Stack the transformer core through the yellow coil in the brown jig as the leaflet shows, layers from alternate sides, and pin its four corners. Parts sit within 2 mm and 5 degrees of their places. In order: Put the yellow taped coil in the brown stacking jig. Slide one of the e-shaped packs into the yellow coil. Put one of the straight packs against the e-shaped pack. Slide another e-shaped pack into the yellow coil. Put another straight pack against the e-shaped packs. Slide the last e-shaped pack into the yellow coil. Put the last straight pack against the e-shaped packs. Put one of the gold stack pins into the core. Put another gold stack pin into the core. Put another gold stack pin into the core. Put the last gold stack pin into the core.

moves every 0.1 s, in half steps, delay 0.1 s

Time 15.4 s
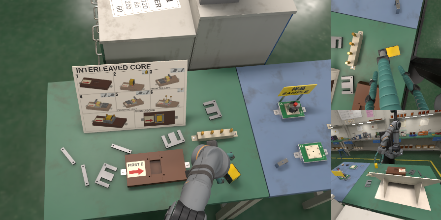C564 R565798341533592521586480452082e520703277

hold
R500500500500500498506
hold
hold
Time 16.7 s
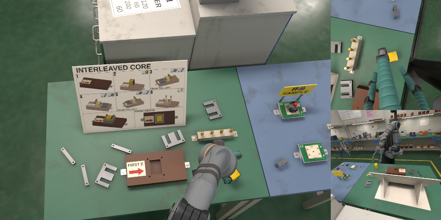C564 R572797341533592521586480452088e523703279

R540500501500500500500
R524500500
R510500499
R502500500500500500500
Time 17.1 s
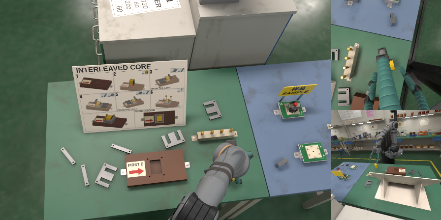C564 R581797341533592521586480452088e527703281

hold
hold
hold
R500510500
R500522500
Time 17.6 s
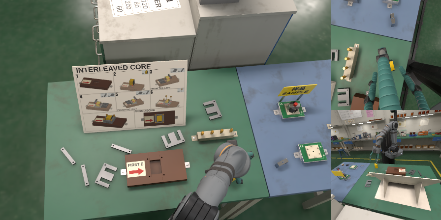C564 R581797341533592521586480452088e527703282

R500534500
R498540498502500500489
R498538500
R498534500
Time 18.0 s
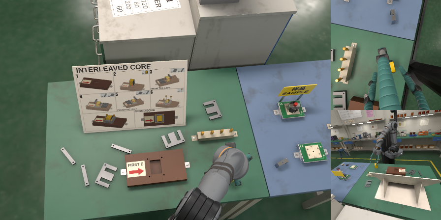C564 R581804341533592521586480452088e529703284

R500524500
R500514500
R500506500
hold
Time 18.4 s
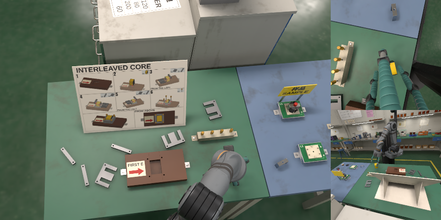C564 R581809341533592522586481452077e531704288

hold
R500500498500498500476
hold
R500500500
